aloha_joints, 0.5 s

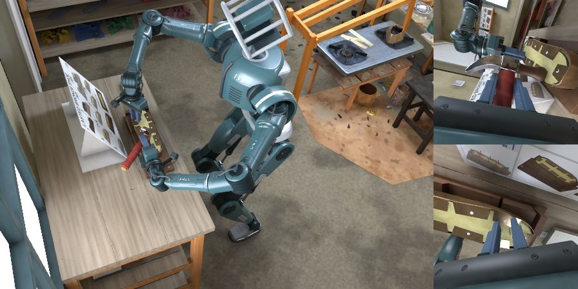R joints 102 30 -108 92 -78 78 29, 485 -122 110, -2 0 -100, 50 -87 -1, 20. L joints 84 44 -109 83 14 53 154, 508 60 167, 0 -100 -4, -3 4 -100, 30. Torso joints 351. Base. Camera 763 1140 1476, -30 -57 -77, -91 40 7
[1.459, 0.763, -1.894, 1.442, 0.249, 0.924, 2.688, 0.28, 1.782, 0.519, -1.892, 1.606, -1.369, 1.360, 0.507, 0.18, 0.351, 0.000, 0.000, 0.000]

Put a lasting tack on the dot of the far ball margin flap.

[1.464, 0.763, -1.901, 1.444, 0.241, 0.918, 2.696, 0.00, 1.798, 0.521, -1.882, 1.605, -1.356, 1.378, 0.505, 0.42, 0.351, 0.000, 0.000, 0.000]
